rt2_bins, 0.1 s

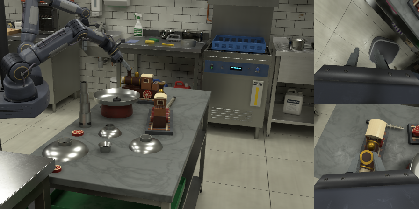R 635 157 976, 67 -7 -74, -10 -100 0, 32. L 381 421 1052, 0 0 -100, 17 -99 0, 38. Base. Camera 372 -1928 1441, 20 93 -31, 98 -20 3

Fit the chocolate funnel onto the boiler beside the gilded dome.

0 128 128 128 128 128 128 144 128 128 128 128 128 128 166 128 128 128
